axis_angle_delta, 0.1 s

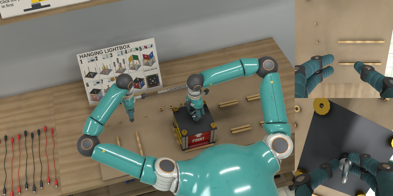R 399 14 172, 1 0 -100, -89 -46 -1, 15, tips 0 -16 145, 12 15 146, -12 17 146. L 457 304 205, 0 0 -100, -100 5 0, 34, tips 0 26 146, 12 -25 147, -12 -25 146. Base. Camera -558 350 1549, 63 -8 -77, -22 -97 -8

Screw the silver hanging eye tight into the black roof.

right position: 0.0 0.0 0.1; rotation: 0.01 0.00 -1.00 29.3; gripper: 0.1; thumb: 0.0 0.5 -0.2; index: 0.0 -0.2 -0.1; middle: 0.0 -0.2 -0.1
left position: 0.0 0.0 0.0; gripper: 3.4; thumb: 0.0 0.0 0.0; index: 0.0 0.0 0.0; middle: 0.0 0.0 0.0
base: 0.0 0.0 0.0
